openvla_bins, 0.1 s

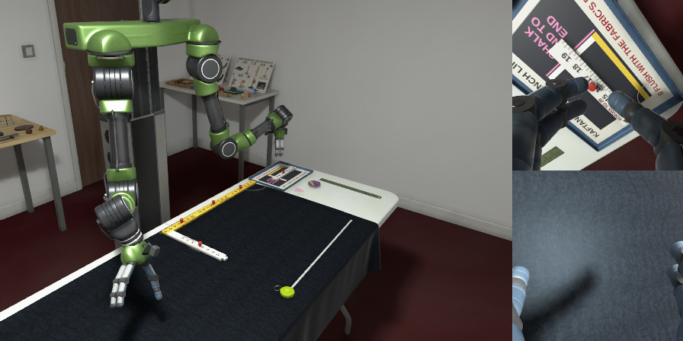R -310 336 1092, 12 96 -24, -50 -15 -85, 126, tips 0 -75 146, 12 74 147, -12 74 147. L 114 -94 2170, -3 92 39, -14 -39 91, 18, tips 0 18 145, 12 -17 147, -12 -17 147. Base. Camera 903, 3 -92 -40

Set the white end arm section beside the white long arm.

128 128 128 128 128 128 255 128 128 128 128 128 128 128 128 128 134 144 136 129 128 128 37 128 128 128 128 128 128 128 128 128 128 128 128
